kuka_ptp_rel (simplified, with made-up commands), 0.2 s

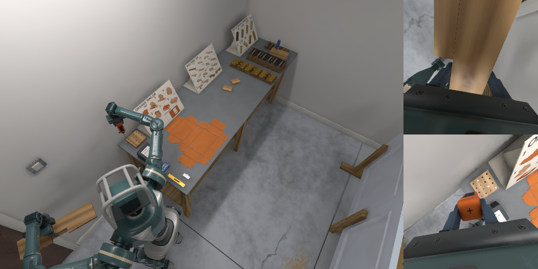R joints 132 74 -119 80 -90 95 -134, 456 -551 303, 14 -15 -98, -68 -73 1, 42. L joints 105 34 -110 84 -77 80 -83, 528 180 180, 1 0 -100, 76 -65 0, 76. Torso joints 417. Base. Camera -369 241 1614, 15 -55 -82, -96 -28 1

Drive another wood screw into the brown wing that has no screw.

R: PTP_REL {A1 -1.21, A2 -1.17, A3 -1.44, A4 -8.69, A5 0.19, A6 -2.44, A7 -6.34}
R: GRIP(32.1)
L: PTP_REL {A1 0.12, A2 0.06, A3 0.04, A4 0.10, A5 0.04, A6 0.09, A7 0.04}
L: GRIP(65.8)
SET_torso({t1 -0.9})
